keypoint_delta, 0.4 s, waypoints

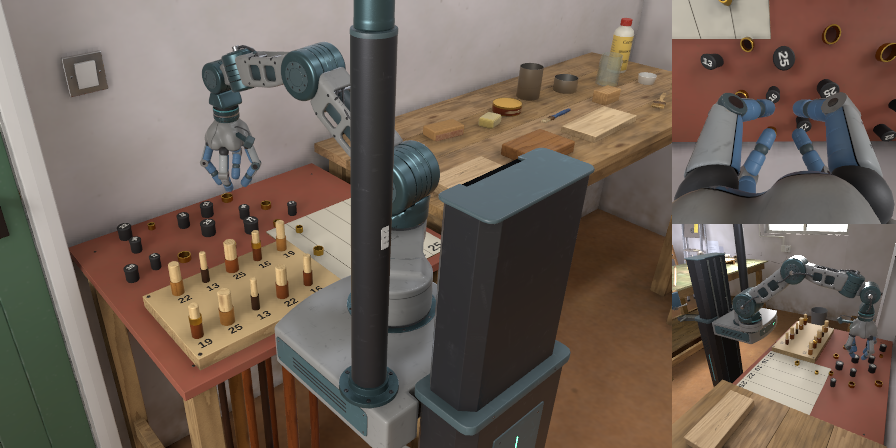R -263 712 1406, -2 100 2, -99 -2 12, 41, tips 0 -30 158, 29 0 157, 0 30 157, -30 0 157. Base. Camera 827, -1 51 86, 100 2 0

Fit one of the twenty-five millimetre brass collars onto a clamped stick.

R464559599505499501496499502t500500500i500500500m500500500r500500500 B500500500
